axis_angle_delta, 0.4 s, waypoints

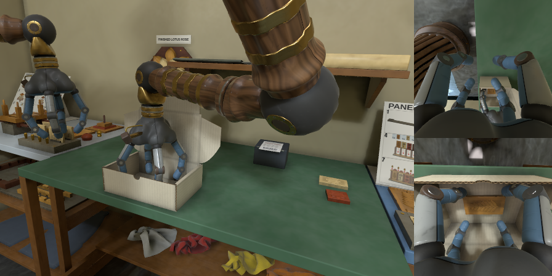R 553 11 43, 0 0 -100, 70 72 0, 110, tips 0 -62 179, 67 1 179, 1 68 179, -68 -1 179. L 491 302 155, 0 -14 -99, 70 71 -10, 68, tips 0 44 179, 43 0 179, 0 -44 179, -43 0 178. Base. Camera -14 -394 360, 89 38 -27, 40 -91 4

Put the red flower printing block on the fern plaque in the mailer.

right position: -0.7 -3.6 7.2; rotation: -0.51 0.81 0.29 0.2; gripper: 10.4; thumb: 0.0 0.0 0.0; index: -0.5 -0.1 0.0; middle: -0.1 -0.6 0.0; ring: 0.6 0.1 0.0
left position: 0.0 0.0 0.0; gripper: 6.8; index: 0.0 0.0 0.0; middle: 0.0 0.0 0.0; ring: 0.0 0.0 0.0
base: 0.0 0.0 0.0
